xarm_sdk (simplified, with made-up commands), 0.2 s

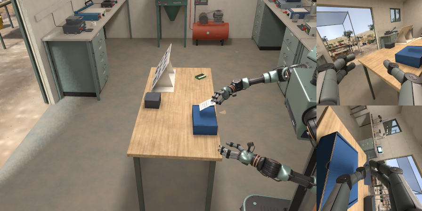R 501 -324 975, 63 76 -15, 24 -1 97, 0, tips 0 -5 145, 12 7 146, -12 7 146. L 437 147 1014, 88 -47 0, -45 -85 -27, 65, tips 0 42 145, 12 -40 147, -12 -41 146. Base. Camera 535 1187 1955, 19 -81 -56, -98 -20 -4
right.set_servo_cartesian([500.8, -324.1, 975.1, 98.8, -11.1, 138.5])
right.set_gripper_position(0)
right.move_thumb(0.0, -5.2, 145.0)
right.move_index(11.5, 7.3, 146.3)
right.move_middle(-11.5, 7.4, 146.2)
left.set_servo_cartesian([436.5, 146.9, 1013.5, -89.5, -74.2, -118.7])
left.set_gripper_position(438)
left.move_thumb(0.0, 41.9, 145.2)
left.move_index(11.5, -40.0, 146.6)
left.move_middle(-11.5, -40.5, 146.5)
base.move(0.0, 0.0, 0.0)

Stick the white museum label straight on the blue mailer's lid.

right.set_servo_cartesian([510.6, -324.5, 961.0, 98.8, -11.1, 138.5])
right.move_thumb(0.0, 5.7, 139.3)
right.move_index(11.5, -2.4, 142.2)
right.move_middle(-11.5, -2.2, 142.1)
left.set_servo_cartesian([436.6, 146.9, 1013.6, -89.4, -74.2, -118.9])
left.set_gripper_position(439)
left.move_thumb(0.0, 41.2, 145.4)
left.move_index(11.5, -40.0, 146.7)
left.move_middle(-11.5, -40.8, 146.5)
base.move(0.0, -0.1, 0.0)
